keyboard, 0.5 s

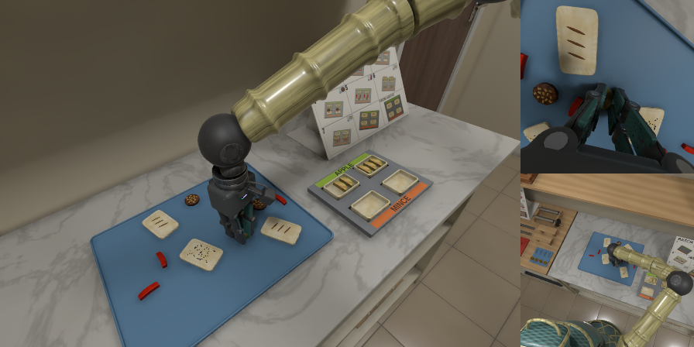R -73 471 368, -1 100 0, -60 -1 -80, 15. Base. Camera 499, -4 65 76, 100 6 0

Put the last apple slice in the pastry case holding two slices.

> d19 r37 w8 e19 x1
